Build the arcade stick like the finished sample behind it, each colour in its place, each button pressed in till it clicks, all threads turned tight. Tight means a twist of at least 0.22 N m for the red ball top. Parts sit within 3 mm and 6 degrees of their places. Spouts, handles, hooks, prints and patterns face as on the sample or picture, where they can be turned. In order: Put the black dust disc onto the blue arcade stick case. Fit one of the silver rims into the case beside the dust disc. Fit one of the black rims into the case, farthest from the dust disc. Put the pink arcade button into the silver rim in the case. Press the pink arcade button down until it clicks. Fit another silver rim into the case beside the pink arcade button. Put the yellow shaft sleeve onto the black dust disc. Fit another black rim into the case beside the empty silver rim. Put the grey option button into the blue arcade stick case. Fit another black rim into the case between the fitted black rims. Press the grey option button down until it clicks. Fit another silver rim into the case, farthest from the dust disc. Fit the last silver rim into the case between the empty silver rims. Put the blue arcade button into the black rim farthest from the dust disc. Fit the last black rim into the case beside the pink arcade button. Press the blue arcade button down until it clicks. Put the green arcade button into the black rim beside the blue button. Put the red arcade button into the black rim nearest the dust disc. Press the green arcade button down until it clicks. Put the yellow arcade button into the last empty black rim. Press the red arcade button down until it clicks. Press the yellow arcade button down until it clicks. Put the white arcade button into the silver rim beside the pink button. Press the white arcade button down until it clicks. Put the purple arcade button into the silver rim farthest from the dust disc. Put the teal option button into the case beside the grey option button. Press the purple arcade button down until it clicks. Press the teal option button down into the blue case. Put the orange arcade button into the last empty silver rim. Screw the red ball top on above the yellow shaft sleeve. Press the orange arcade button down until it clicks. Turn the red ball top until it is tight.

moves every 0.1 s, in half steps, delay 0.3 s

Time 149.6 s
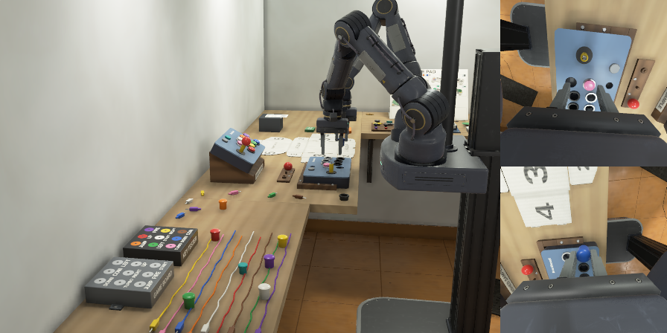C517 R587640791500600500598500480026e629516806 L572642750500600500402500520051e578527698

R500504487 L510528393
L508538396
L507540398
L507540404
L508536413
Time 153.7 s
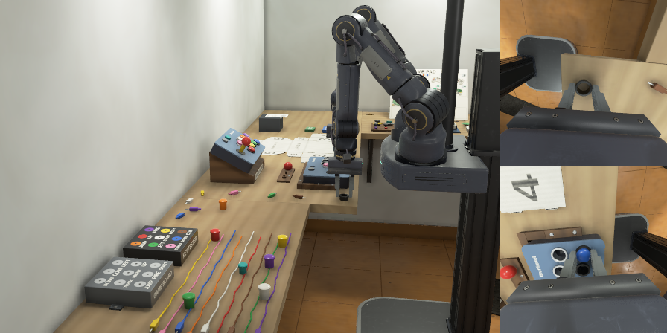C517 R585655784500600500598500480026e608524804 L575665697500600500402500520032e576528694

R502494499
R502486499
R502480499
R502480499
R502484499
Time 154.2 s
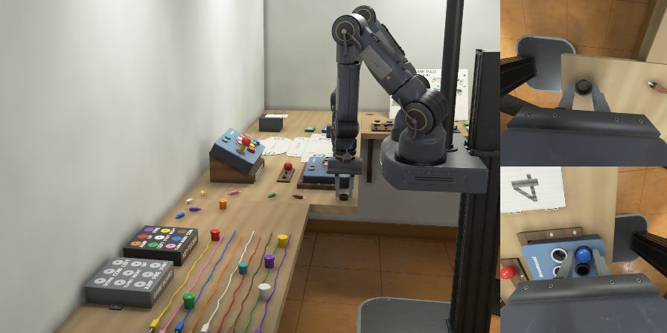C517 R585654784500600500598500480034e608524804 L575665697500600500402500520032e576528694

hold
hold
hold
R500498500500500500466
hold
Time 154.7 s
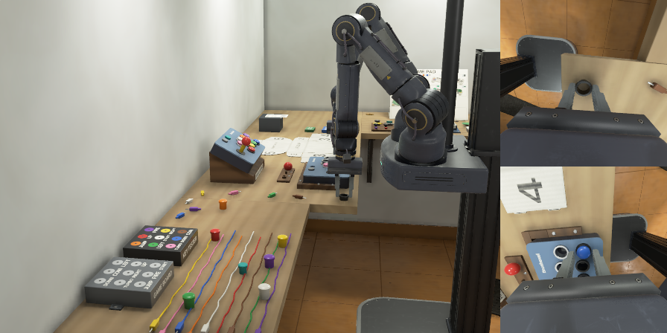C517 R586651784500600500598500480034e613522805 L575665697500600500402500520032e576528694

hold
hold
hold
hold
R502504499
R502512499
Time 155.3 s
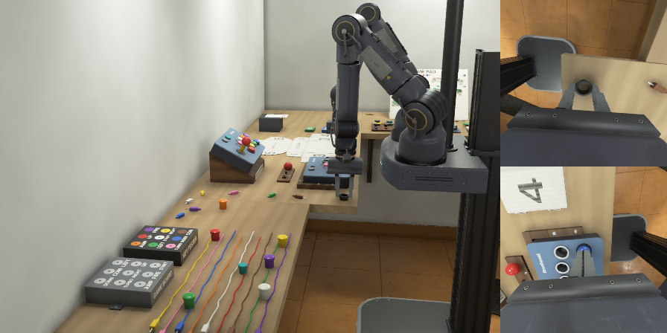C517 R585651784500600500598500480000e613522805 L575665697500600500402500520032e576528694

R501518497
R501520497
R502524499
hold
hold
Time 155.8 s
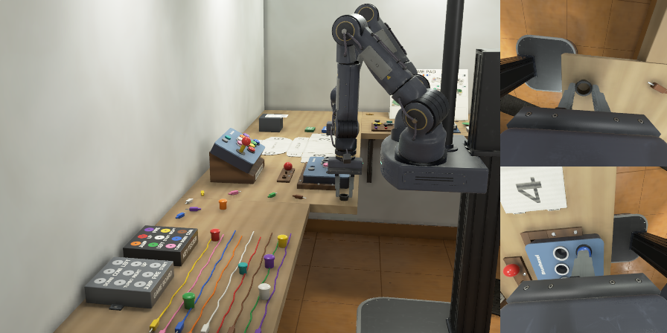C517 R585652784500600500598500480000e611523805 L575664697500600500402500520032e575528694

hold
R502512499 L500486500
R502498499 L501472502
R498476505 L503452509e505466411
R491454516500500500540 L505440520
